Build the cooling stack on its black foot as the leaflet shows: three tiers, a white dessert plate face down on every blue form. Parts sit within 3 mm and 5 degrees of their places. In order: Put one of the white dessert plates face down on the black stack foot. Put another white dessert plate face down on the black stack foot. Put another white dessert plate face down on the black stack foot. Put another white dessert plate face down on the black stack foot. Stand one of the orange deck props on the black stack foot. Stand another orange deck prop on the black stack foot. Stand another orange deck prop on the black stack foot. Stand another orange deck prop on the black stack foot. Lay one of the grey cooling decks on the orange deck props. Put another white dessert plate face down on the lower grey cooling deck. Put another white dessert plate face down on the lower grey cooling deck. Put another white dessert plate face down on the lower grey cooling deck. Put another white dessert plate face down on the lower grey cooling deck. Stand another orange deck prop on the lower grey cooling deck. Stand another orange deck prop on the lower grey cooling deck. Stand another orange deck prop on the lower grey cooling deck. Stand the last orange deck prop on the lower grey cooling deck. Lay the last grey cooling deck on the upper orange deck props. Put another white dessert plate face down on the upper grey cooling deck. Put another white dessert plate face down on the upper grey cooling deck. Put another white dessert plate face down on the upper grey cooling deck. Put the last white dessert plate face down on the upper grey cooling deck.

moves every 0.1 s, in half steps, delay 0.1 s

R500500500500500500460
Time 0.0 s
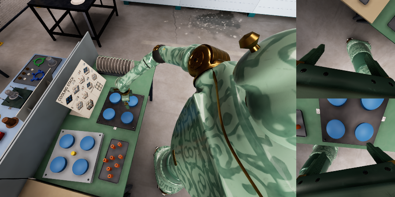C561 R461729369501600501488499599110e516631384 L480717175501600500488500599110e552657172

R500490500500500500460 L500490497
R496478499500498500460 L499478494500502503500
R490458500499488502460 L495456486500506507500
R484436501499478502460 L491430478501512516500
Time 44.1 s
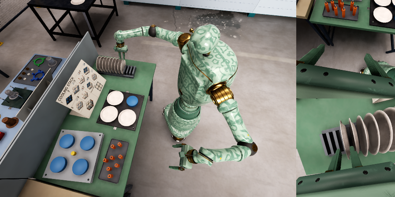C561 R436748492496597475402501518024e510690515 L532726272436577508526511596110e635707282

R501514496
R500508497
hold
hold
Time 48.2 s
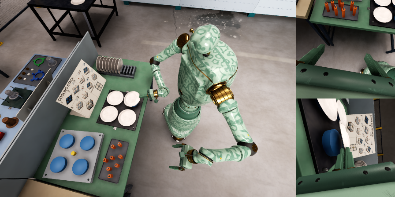C561 R478765397403521490479402497002e512733470 L533726272436577508525511596110e635707282

R500520497499500504500
R500524497
R501524498499500502500
R502522501
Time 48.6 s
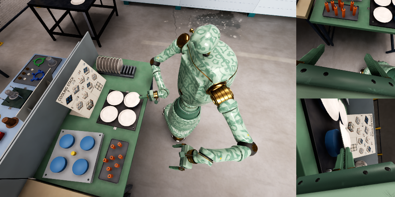C561 R477769397402519490481402497002e513734468 L533726272436577508525511596110e635707282

R502518501
hold
R500502500
hold
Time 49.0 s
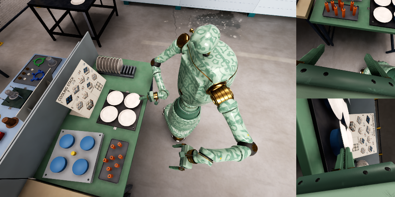C561 R478773397402519490481402497002e514735467 L532726272436577508526511596110e635707282

hold
R500498500500500500540 L500500500500500500460
R500498500500500500540 L500500500500500500460
R500498500500500500540 L500498500500500500460
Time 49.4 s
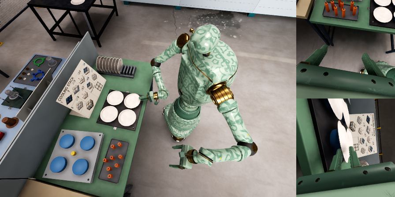C561 R477772397402519490481402497035e514735467 L532726272436577508525511596080e635707282

R502500501500500500521 L502498501500500500472
hold
hold
R503498500 L501500498
R513496502 L504504491501498498500
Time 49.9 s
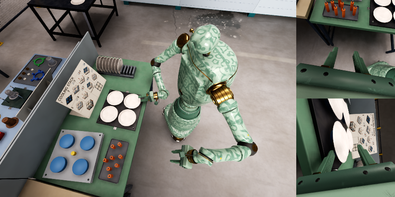C561 R478773397402519490481402497063e515735467 L533726272436577508526511596042e635707282

R524490505498500499500 L511514478501494498500
R517472518497502490500e496494525 L520538460504488495500
R503454532495504481500e486482542 L527562445506480492500
R489450542492506474500e483474555 L529576439506476489500
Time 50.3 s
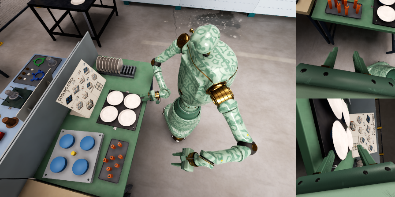C561 R481768400403524491476403499063e514734473 L536732265438578506519508598042e636710284

R481454548490508470500e485470559 L532582439507474488500
R478458551490508467500e487466560 L529582442507474488500
R480460553490508467500e487464560 L527578448506478489500
R480462553491506468500 L518558463503484492500
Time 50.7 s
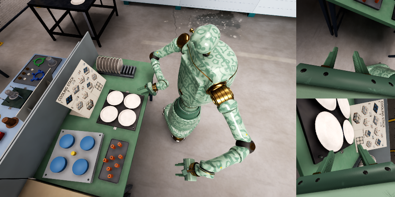C561 R477758410411546493454412508063e511727486 L542750252445583500501501600042e636713286

R480462553491506468500 L510538480501490496500
R480464555490508467500 L504516491
R480466555489508469500 L501504498
R480466555490508467500
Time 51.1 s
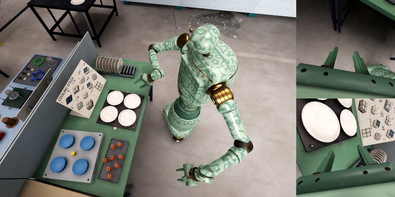C561 R473751421423564493436424516063e510719496 L544757248447585497495500600042e636714286

R480466555490508467500
R480468555490506467500e506432555
R482468557490506467500
R482468557490508467500
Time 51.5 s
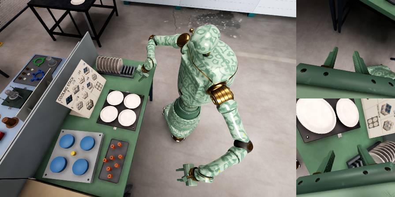C561 R469743434443582491419447526063e511702512 L544757248447585497495500600042e636714286

R482468557491508466500
R481470558491506466500
R482470559491506468500
R484472558490506470500
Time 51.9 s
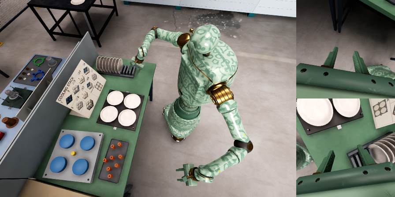C561 R464737447465593487410471534063e515693520 L544758248447585497495500600042e636714286

R484476554491506473500
R485486544493504482500
R489496532499502492500
hold
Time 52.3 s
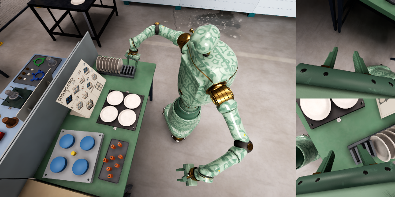C561 R461732457480596482408488538063e518689523 L544757248447585497495500600042e636714286

R499498504
R500500500500500500500
hold
B500500499
